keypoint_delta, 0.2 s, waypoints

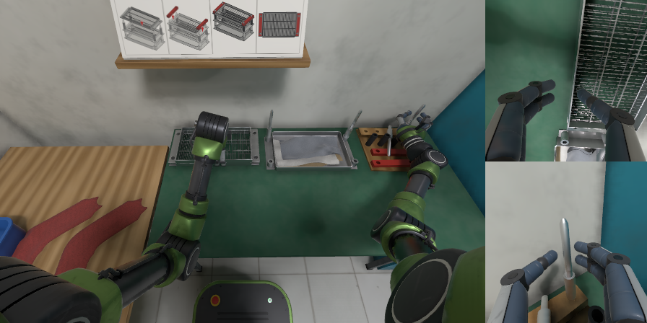R 678 594 634, 53 0 85, 85 0 -53, 25, tips 0 -22 145, 12 21 147, -12 21 147. L -80 637 467, 0 100 0, 0 0 100, 33, tips 0 26 146, 12 -24 146, -12 -25 147. Base. Head 0 55. Camera 1518, 0 82 57, 100 0 0

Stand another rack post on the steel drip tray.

R501500500505500497496500503t500505500i500495500m500495500 L500500500500500505500500496t500501500i500500500m500500500 B500500500
